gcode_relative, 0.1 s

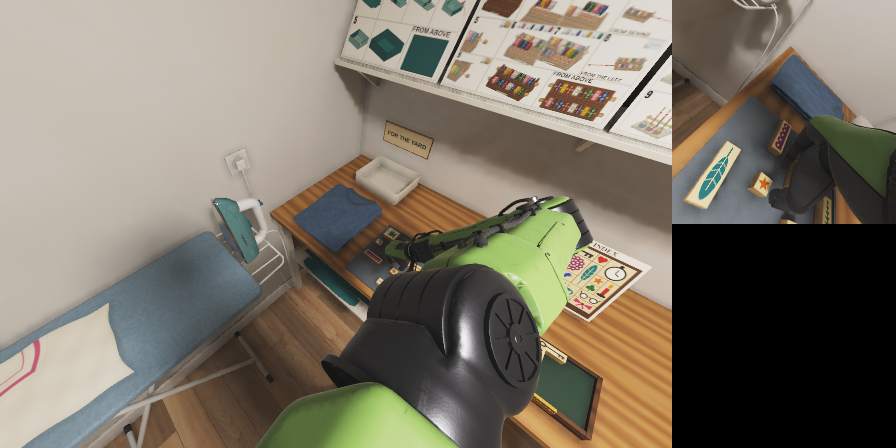R 218 -557 79, -12 -16 -98, 98 -16 -10, 17, tips 15 24 125, 15 69 126, 6 43 74, -10 40 66. Base. Head -52 49. Camera 99 -62 828, 41 -52 -75, -78 -62 0

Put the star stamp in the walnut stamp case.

G91 G1 X-0.3 Y-0.9 Z-7.6 A-0.3 B-1.2 C0.3 S18.7
M100 (index) 0.0 1.2 0.0
